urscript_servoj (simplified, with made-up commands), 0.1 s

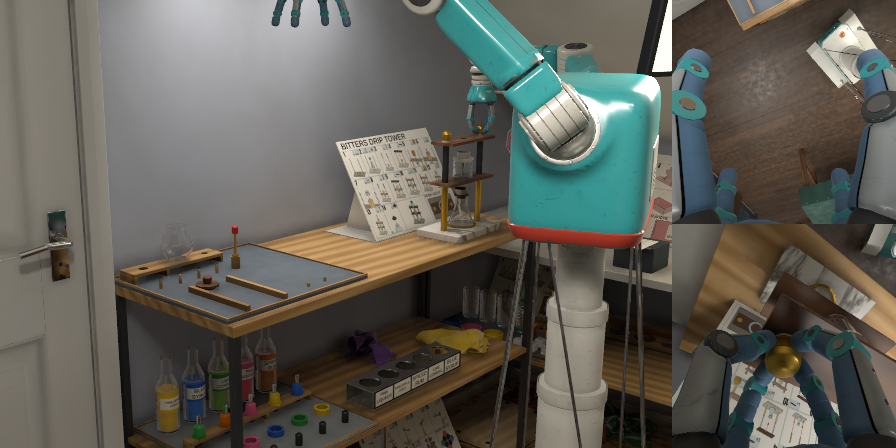R joints 57 99 -58 67 -78 91 107, 375 -688 1152, 0 -1 -100, 54 84 -1, 21, tips 0 -18 123, 17 0 123, 0 16 123, -17 0 123. L joints 139 32 -145 27 -18 115 -80, 504 240 1467, 0 0 -100, 1 -100 0, 126, tips 0 73 123, 73 0 123, 0 -73 123, -73 0 123. Torso joints 560. Base. Camera -186 1833 1493, 36 -90 -24, -93 -37 0
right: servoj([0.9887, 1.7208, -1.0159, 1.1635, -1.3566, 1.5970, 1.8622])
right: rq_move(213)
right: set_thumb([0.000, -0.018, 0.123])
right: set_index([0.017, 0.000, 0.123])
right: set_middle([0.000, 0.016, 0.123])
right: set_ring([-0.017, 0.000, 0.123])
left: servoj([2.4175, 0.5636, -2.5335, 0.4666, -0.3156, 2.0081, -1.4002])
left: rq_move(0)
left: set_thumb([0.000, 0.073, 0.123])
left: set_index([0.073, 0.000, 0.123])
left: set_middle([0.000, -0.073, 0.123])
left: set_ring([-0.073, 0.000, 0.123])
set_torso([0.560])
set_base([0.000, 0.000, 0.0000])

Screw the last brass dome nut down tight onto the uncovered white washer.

right: servoj([0.9864, 1.7223, -1.0168, 1.1621, -1.3549, 1.5954, 1.8671])
right: rq_move(207)
right: set_thumb([0.000, -0.020, 0.123])
right: set_index([0.020, 0.000, 0.123])
right: set_middle([0.000, 0.019, 0.123])
right: set_ring([-0.019, 0.000, 0.123])
set_base([0.000, 0.000, -0.0002])
